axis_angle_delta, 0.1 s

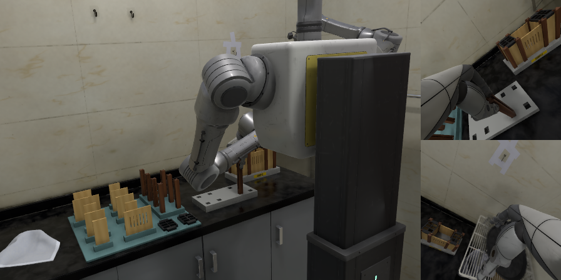R 634 -480 532, 0 0 -100, 99 -14 0, 104, tips 9 -10 133, 25 112 135, 7 113 135, -11 113 131. L 556 -118 162, 1 0 -100, -100 1 -1, 4, tips 16 -36 134, 17 -64 136, 7 -48 68, -11 -47 60. Base. Camera -608 692 647, 84 -48 -25, -51 -86 -5

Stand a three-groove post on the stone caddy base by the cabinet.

right position: 0.0 0.0 0.0
left position: 0.0 0.1 -1.3; rotation: -0.71 -0.44 0.55 0.1; gripper: 0.0; thumb: 0.1 -1.4 -0.5; index: 0.2 1.3 -0.4; middle: 0.0 0.0 0.0; ring: 0.0 0.0 0.0
base: 0.0 0.0 0.0
